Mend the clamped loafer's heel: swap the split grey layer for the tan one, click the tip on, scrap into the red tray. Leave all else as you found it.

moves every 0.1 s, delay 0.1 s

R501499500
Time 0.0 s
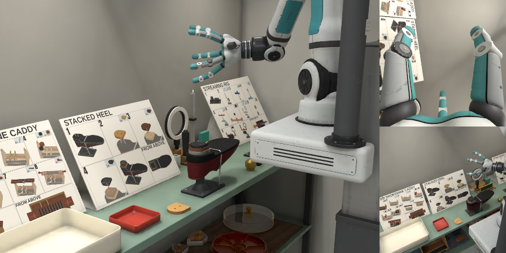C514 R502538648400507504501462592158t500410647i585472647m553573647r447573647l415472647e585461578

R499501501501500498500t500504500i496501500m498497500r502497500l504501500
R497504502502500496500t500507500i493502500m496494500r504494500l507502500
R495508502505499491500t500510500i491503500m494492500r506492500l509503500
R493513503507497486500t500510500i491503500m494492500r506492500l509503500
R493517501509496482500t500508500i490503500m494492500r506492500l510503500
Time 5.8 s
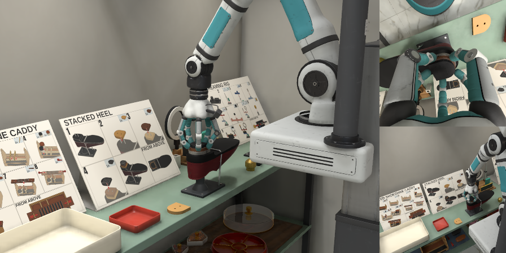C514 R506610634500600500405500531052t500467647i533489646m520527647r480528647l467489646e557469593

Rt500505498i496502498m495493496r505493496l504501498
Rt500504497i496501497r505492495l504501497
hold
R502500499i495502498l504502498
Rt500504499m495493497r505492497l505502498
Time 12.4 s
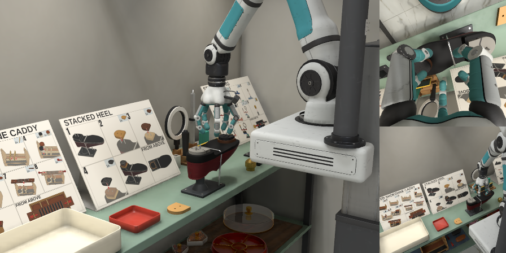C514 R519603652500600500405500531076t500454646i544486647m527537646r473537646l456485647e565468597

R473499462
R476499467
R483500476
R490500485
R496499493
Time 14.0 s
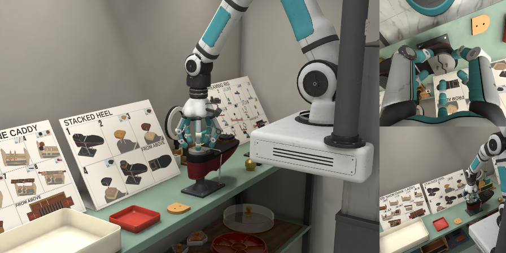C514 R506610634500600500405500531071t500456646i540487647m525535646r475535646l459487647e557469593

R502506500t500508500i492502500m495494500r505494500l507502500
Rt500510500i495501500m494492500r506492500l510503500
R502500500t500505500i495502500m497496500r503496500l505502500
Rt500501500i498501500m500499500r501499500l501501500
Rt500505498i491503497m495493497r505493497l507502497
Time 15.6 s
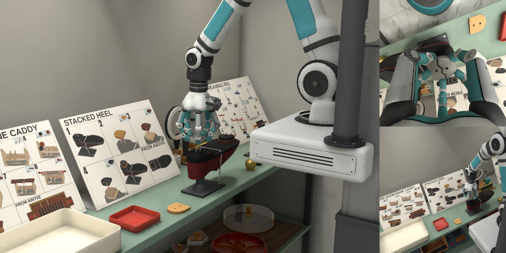C514 R505602633498600501405498531056t500464646i533489646m521529646r479530646l466489646e561467589

R484488475507500511500
R477498467507500514500
R474507462505499515500
R472514461503499514500
R472519461500500510500
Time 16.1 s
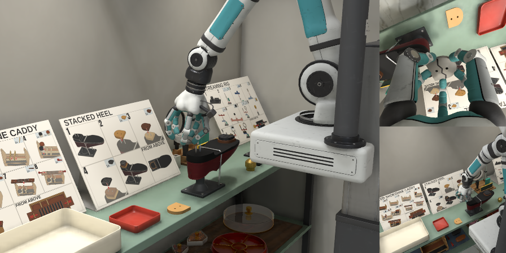C514 R493601617476596512408473529056t500464646i533489646m521529646r479530646l466489646e567463579

R471521461498499506500
R471523461496499501500
R471524462494499496500
R471525462494499492500
R471526463494500489500r509483493
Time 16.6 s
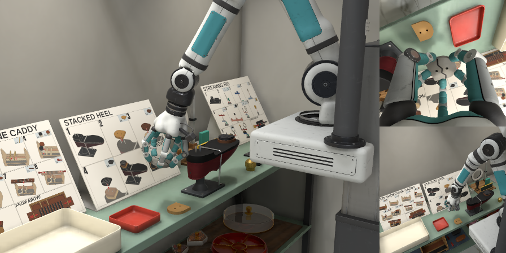C514 R476613595474596507408473530056t500464646i533489646m521529646r479530646l466489646e552468578

R472527465495500487500
R475528467496500486500
R479527472497500489500
R484525478498500492500
R490518486499500495500
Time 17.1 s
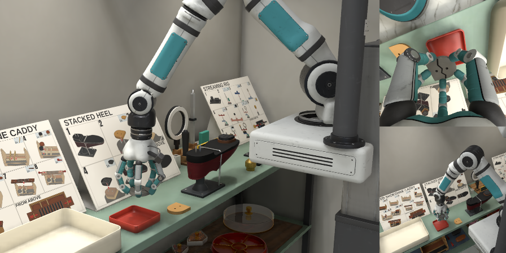C514 R463629577497600501405497531056t500464646i533489646m520529646r479529646l466489646e528483573

R495510493
R499503497
hold
hold
hold
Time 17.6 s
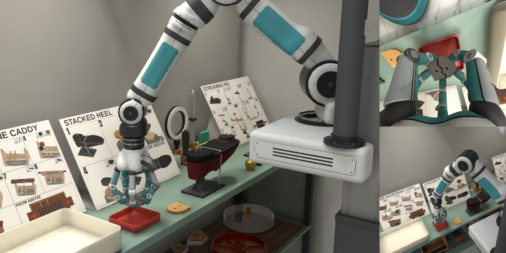C514 R461633574500600500405500531056t500464646i533489646m520529646r479529646l466489646e522489571

hold
hold
R501499501
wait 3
R501502501
R500507501
R500512501
R501516501
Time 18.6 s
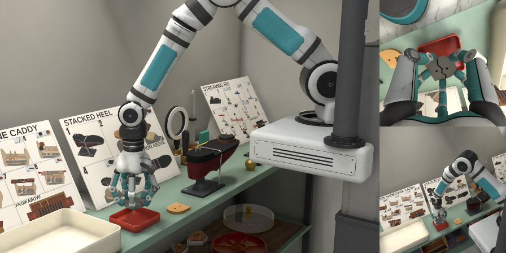C514 R460635574500600500405500531056t500464646i533489646m520529646r479529646l466489646e521490571

R501517501
R501515501
R501509501
R501505500t500510497i487505496m493489496r507487495l514505495
R501502500t500503499i496502499m498496499r502495499l505502499
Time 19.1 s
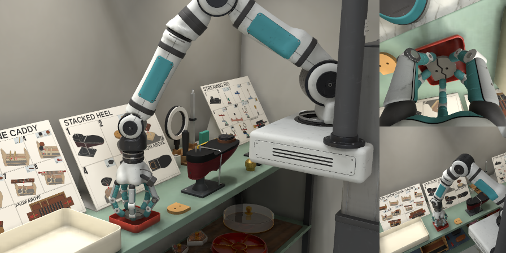C514 R460643575500600500405500531056t500464646i533489646m520529646r479529646l466489646e517495572

Rt500499500i501500500m500501500r500501500l499500500
hold
Rm500501500r500500499
R501499500t500499500i501500500r499500500l500500499
Rt500497500i503499500m502502500r498502500l498499500
Rl497499500
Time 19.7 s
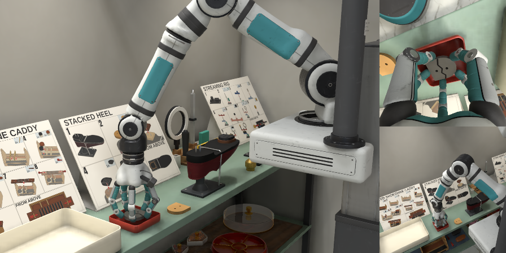C514 R460644575500600500405500531060t500462647i535489646m521531646r477531646l464488647e516496572

hold
Ri502499500
hold
R501496500
R502492501m501501500
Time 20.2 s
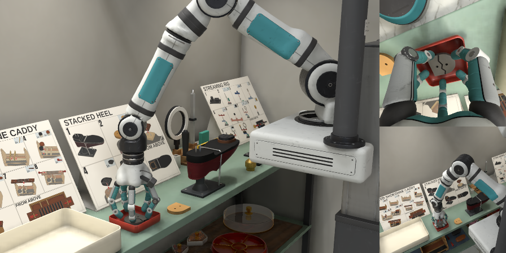C514 R460644575500600500405500531065t500460647i539487647m523533646r476533647l461487647e516496572

R503486501t500499500
R505480503t500498500i501500500m502501500r499501500l499500500
R510475506t500495500i505499500m503504500r497504500l495499500
R516472511t500494500i506498500m504505500r497505500l494498500
R523474517
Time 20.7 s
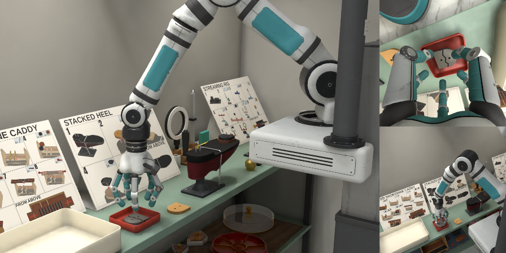C514 R463634577500600500405500531071t500456647i541487647m526535647r474535647l459487647e521490572

R530479522
R535489524500501499500
R536499525
R534509524500501500500
R530515521
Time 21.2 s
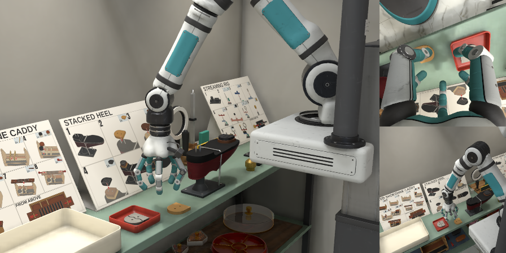C514 R480628589500600500405500532079t500453647i545485647m528538647r473538647l455485647e533479578

R524518517
R518518512
R512514507
R507508504
R504503502500501500500
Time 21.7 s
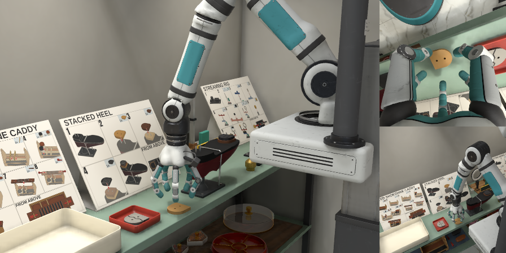C514 R489637596500600500405500533079t500453647i545485647m528538647r473538647l455485647e531482584

R502500501
hold
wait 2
R501503500t500501500i498501500m499499500r501498500l501500500
R501508501t500505499i493502499m496494499r504494499l507502499
R500514501t500502500i499501500m499499500r500499500l501500500
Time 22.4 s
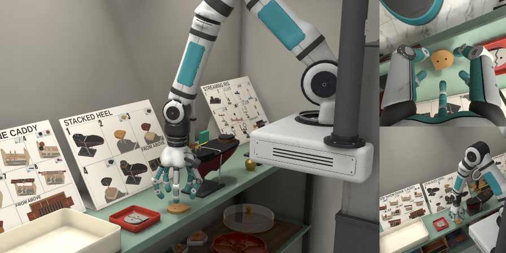C514 R490638596500600500406500533078t500453647i545485647m528538647r473538647l455485647e530483585

R500517501
R502517500l498500500
R502515500t500502500i498500500m499499500r501498500l502501500
R501511500t500505500i494502500m497495500r504495500l506502500
R501506501t500508500i491503500m495493500r506492500l509503500
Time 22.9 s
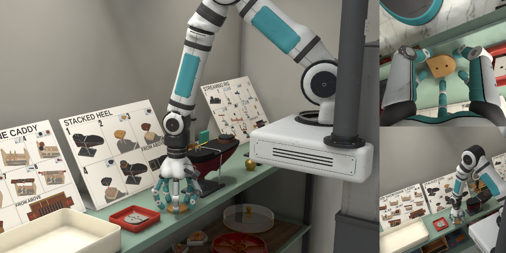C514 R490647597500600500406500533074t500456647i543486647m527537647r473536647l457486646e524489587

R501502500t500510500i490503500m494491500r507491500l510503500
R502501500t500502499i498501499m498498499r502498499l502501499
Rt500507497i490503496m494492496r507491496l510503496
Rt500515494i480506491m488484492r513482491l519506492
Rt500519492i474508488m485479489r516477488l525508489
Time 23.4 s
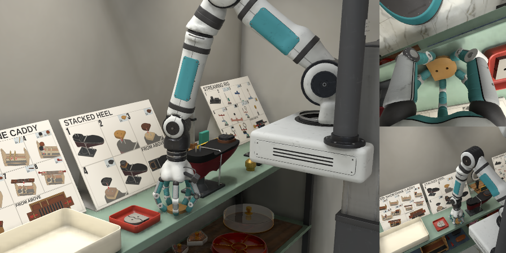C514 R489649597500600500406500533058t500463646i535489646m522530646r478530646l465489646e523490587

Ri476508489
R502499500
R502496500
R502492500
R502484500
R502475502
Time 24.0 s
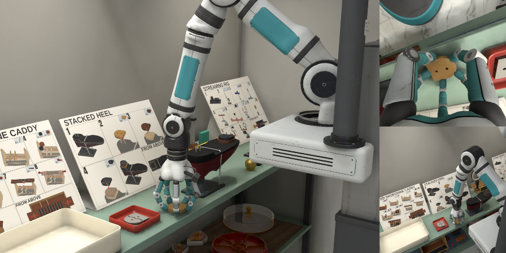C514 R490648597500600500406500533055t500464645i533489645m520528645r479529646l466489645e524489587

R503466504
R506459507
R507454510
R509453513500499500500
R511453517
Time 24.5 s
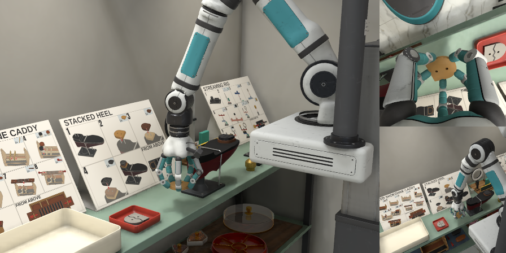C514 R491628600500600500406500533055t500464645i533489645m520528645r479529646l466489645e539476584

R512454520r513478489
R513458524500499499500
R514464529
R515473536
R516482540
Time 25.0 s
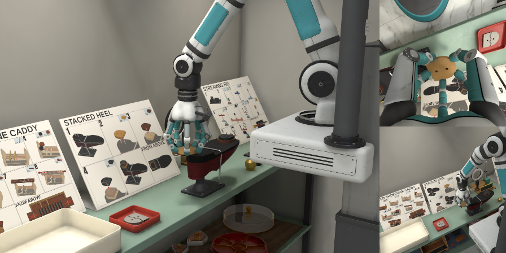C514 R498605612500600499405500532055t500464645i533489645m520528645r479529646l466489645e559466582

R516494540501499500500
R514503536
R511508527
R507510518
R504509509
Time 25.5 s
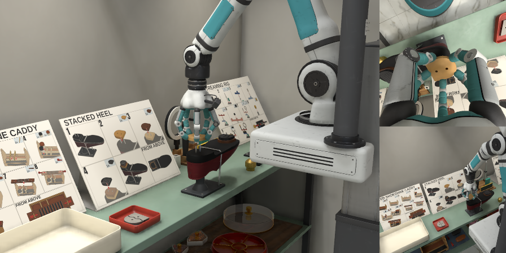C514 R505602631500600500405500531055t500464645i533489645m520528645r479529646l466489645e561466588

R502505503
R501502500
Ri477509489m487481490r513477488
hold
hold
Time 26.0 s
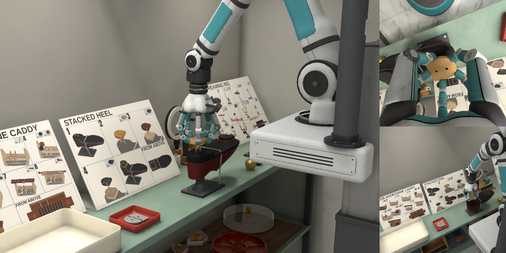C514 R505606634500600500405500531055t500464645i533489645m520528645r479529646l466489645e559468591

hold
hold
R502501499
R502503499
R502504500
R502505500
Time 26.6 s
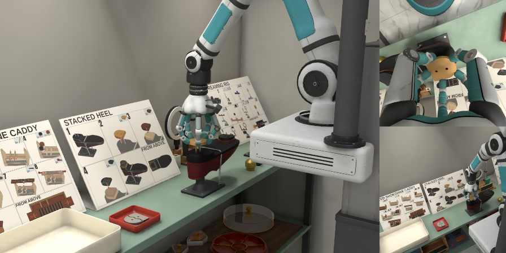C514 R505607634500600500405500531055t500464645i533489645m520528645r479529646l466489645e559468591

R502505500
R501504500
R501504500
R501504499
R501504499
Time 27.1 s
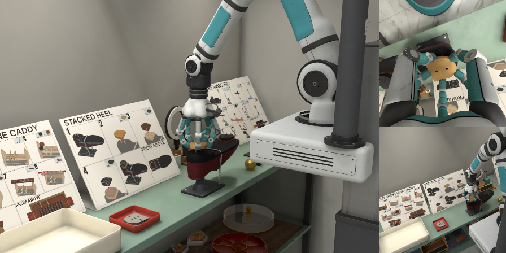C514 R506610634500600500405500531055t500464645i533489645m520528645r479529646l466489645e557469592

R502504500
R502505500
R501505500i477508490m488480491l525508489
R501505500
R501504500
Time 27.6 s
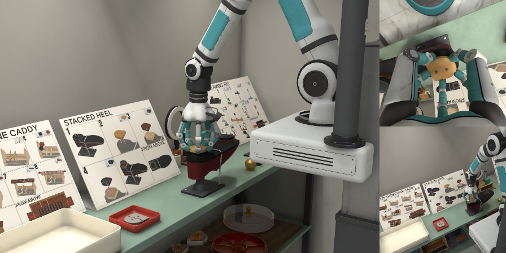C514 R505613633500600500405500531055t500464645i533489645m520528645r479529646l466489645e556470594

hold
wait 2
R502500500t500509497i488504496m494490496r506488496l513504496
R502501500t500501500i499500500m500499500r500499500l501500500
Rt500499500i501500500m500501500r500501500l499500500
R501499500
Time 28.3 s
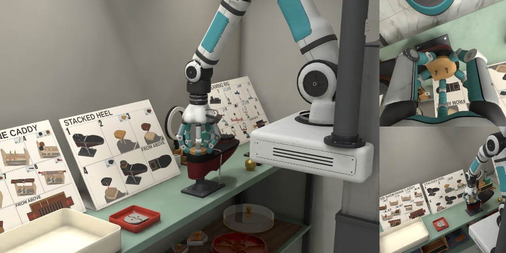C514 R506614634500600500405500531058t500463646i534489646m521530646r478530646l464488646e555471594

R501497500t500499500i501500500m500500499r500500499
R501493500m501500500l500500499
R501486500t500495500i505498500m503504500r497503500l496498500
R502481500t500492500i509497500m506507500r495506500l493497500
R504479503t500494501i507498501m505506501r496506501l493498501
R506479507r498503501l496499501
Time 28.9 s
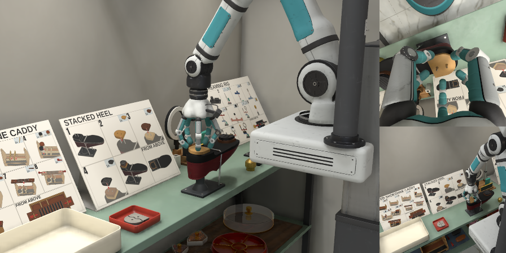C514 R506609634500600500405500531067t500458646i539487646m524533646r476533646l461487646e558469592

R512483515
R518489524
R524495532
R528498537
R531500538
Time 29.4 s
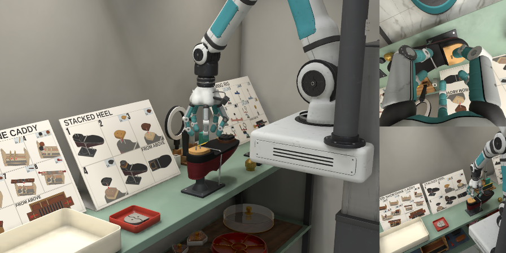C514 R513601644499600500405499531075t500455647i543486647m527537647r473537647l457486647e564467592

R530500538
R527500535
R523500530
R517500521
R511499513
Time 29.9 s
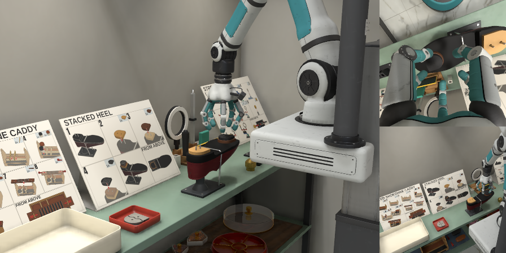C514 R527602664499600500405499531075t500455647i543486647m527537647r473537647l457486647e567469601

R506499505
hold
hold
hold
hold
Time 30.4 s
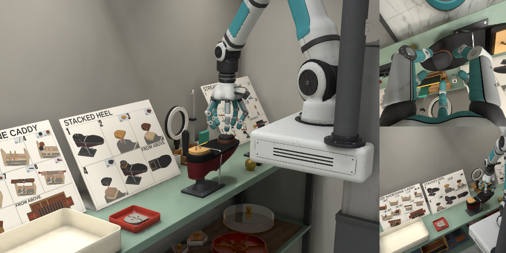C514 R530602667500600500405500531075t500455647i543486647m527537647r473537647l457486647e568469603

hold
hold
R501500499
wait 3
R501502499500499500500t500502500i498501500m499499500r501499500l501501500
R501505500500497500500t500506498i492502498m495494498r504494498l507502498
R501510501500497500500t500502500i498501500m499499500r501499500l501501500
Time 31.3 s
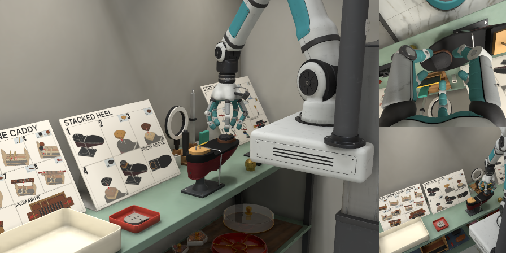C514 R530602667500600500405500530074t500455647i543486647m527537647r474536647l457486647e567470603

R501513501500497500500m499500500l501500500
R500515500m501501501
R501516499500499500500
R501514500
R501512499t500503500i498500500m499499500r501498500l501500501
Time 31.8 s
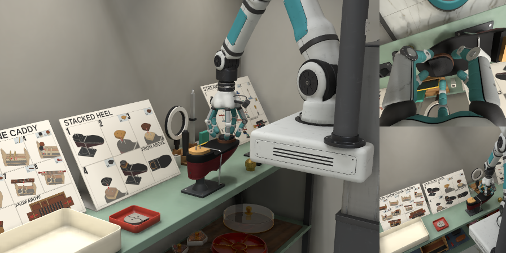C514 R530610667500600500403500526070t500457647i540487647m525535647r475535647l460487646e565473608

R501508499t500506500i494502500m497496500r503496500l504502501
R501505499t500509500i491503500m495493500r505493500l507503500
R501502500t500510500i489503500m494491500r506491500l510503500
Rt500506500i495502500m493491500r506491500l511503500
Rt500501500i495502500m497496500r500499500l505502500
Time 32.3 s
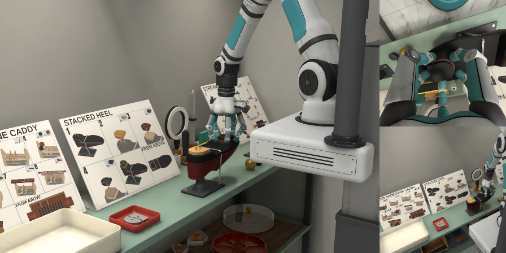C514 R530614667500600500403500526055t500465647i533489647m521529647r479529647l466489647e563474610

Rt500506498i494502498m496496498r503495498l505502498
Rt500513495i485505494m491489494r509488494l514505493
Rt500519492i477508489m486481489r514480489l523508488
Rt500519491i476508488m485480488r515479488l525508487
R501499499t500518492
R501494499l524507488
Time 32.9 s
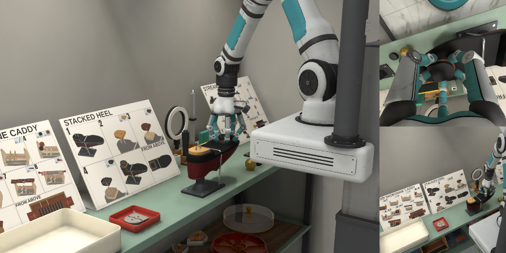C514 R530614667500600500403500526050t500468646i530490646m520527646r481528646l468490647e563474610

R501485499r513478488
R500478498
R496477493
R491481486
R484487477500501500500
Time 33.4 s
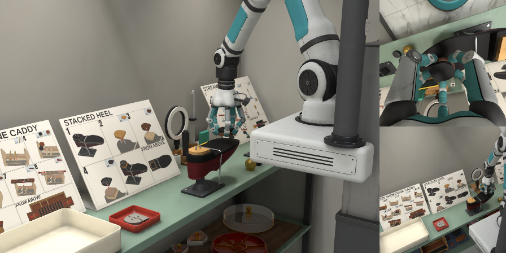C514 R529606666500600500403500526050t500468646i530490646m519527646r481528646l468490647e566471605

R477493467500502500500
R472496461500502500500
R471498458
R472500459499502500500
R474501462499502501500
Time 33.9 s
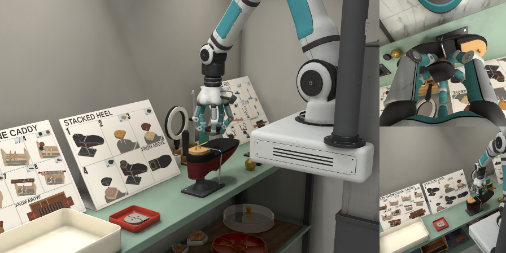C514 R516602648501600501404500528050t500468646i530490646m519527646r481528646l468490647e564467594

R479503470
R485505478500501501500
R492505488
R498504496
R501502500
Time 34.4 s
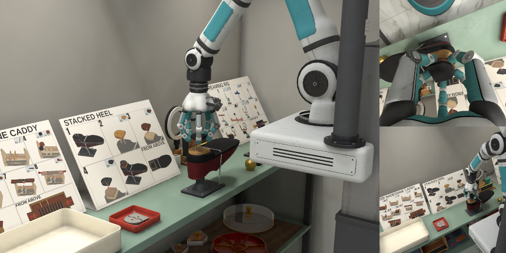C514 R506605633500600501405500531050t500468646i530490646m519527646r481528646l468490647e560467590

Ri478509489r512478489l525507488
hold
hold
hold
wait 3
R502499500
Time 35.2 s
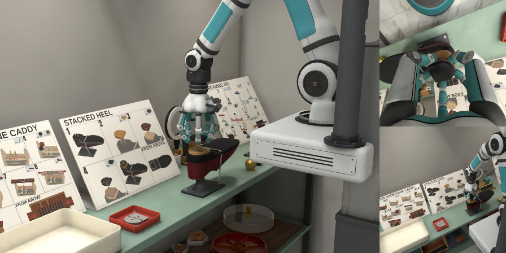C514 R506605633500600500405500531050t500468646i530491646m519527646r480528646l468490647e560467590

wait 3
R501501500
R502503499
R502504499
R501504500
R501504500
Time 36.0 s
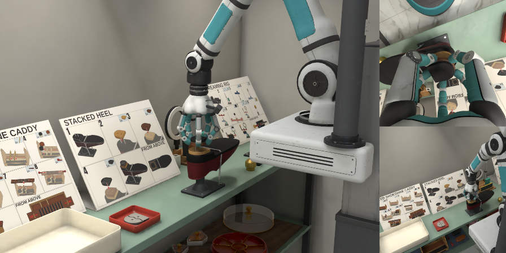C514 R506607633500600500405500531050t500468646i530491646m519527646r480528646l468490647e559468591

R502504500
R502504500
R502504500
R501504499
R501504499
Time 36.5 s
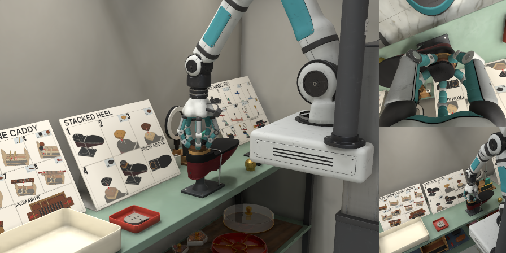C514 R506610633500600500405500531050t500468646i530491646m519527646r480528646l468490647e557469592

hold
R502500500
hold
Ri478508489r512477489l524508488
Rt500513494i483506492m490484492r509482492l519506491
R502500500t500504499i494502498m496494498r503494498l507502498
R502501500t500499500i501500500m500501500r501500500l500499500
Rr500501500
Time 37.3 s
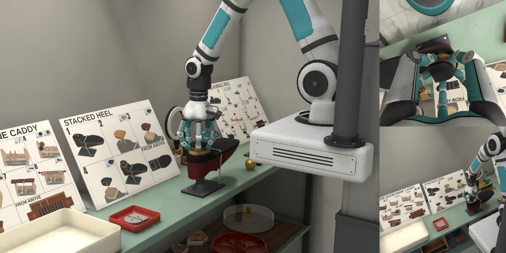C514 R506611633500600500405500531052t500467647i530490646m519527647r480529647l467490647e557469593

R501499500t500499500i501500500m501500500l500500499
R501494500m500500499r500500499l500500499
R501490501t500497500i503499500m501502500r498501500l498499500
R501488501t500494500i507498500m503504500r496504500l495498500
R500487501i506498500
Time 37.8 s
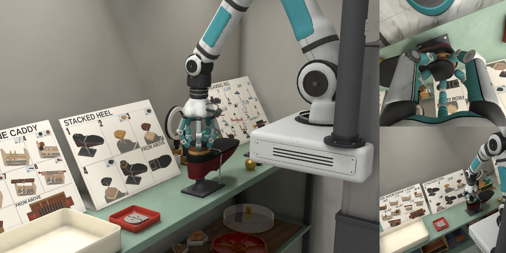C514 R506609634500600500405500531057t500464647i533490647m521530646r478531647l465489647e558469592

R500489500m502502500r498502500l498499500
R501491500t500503500i497500500m499498500r501498500l502501500
R501494500t500507500i493502500m496494500r504494500l506502500
R501496500t500510500i490503500m494492500r506492500l509503500
Rt500511500i489504500m494491500r507491500l511503500
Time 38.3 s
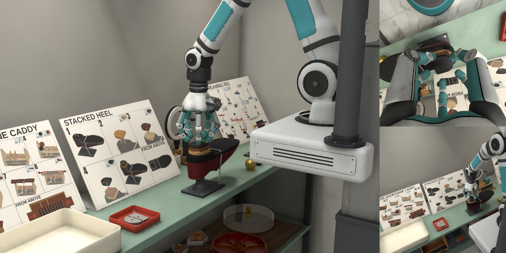C514 R506604634500600500405500531056t500465647i533489647m521529647r478530647l465489647e560467590

Rt500506500i495502500m497495500r507491500l510503500
R502499500t500505500i495502500m497495500r503495500l505502500
Rt500502499i498501499m499498499r501498499l502501499
R502500500t500507497i490503496m494492496r505493496l508503496
Rt500501500i498500500m499499500r501499500l502500500
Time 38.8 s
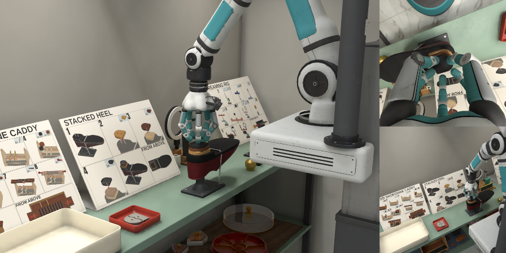C514 R506604634500600500405500531036t500475646i524492646m516521646r485521646l475492646e560467590

R501501500t500502500i496501499m497497499r503496499l504501499
R501502500t500507497i490503495m494492495r506491495l510503495
R501502500t500499501i502499501m501501501r499501501l498499501
R501503500
R501505500l493498504
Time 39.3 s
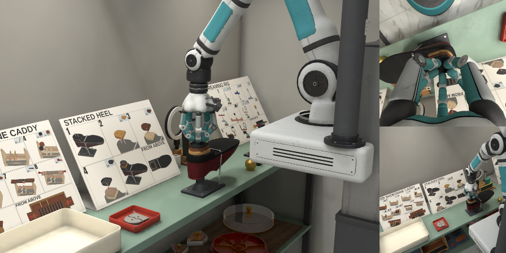C514 R506605634500600500405500531024t500479645i518494644m511516644r489515644l482494644e560467590

R501507500
R502507500t500499500
R502510500m501502501
hold
Rt500498501i501500501m501502502r499501501
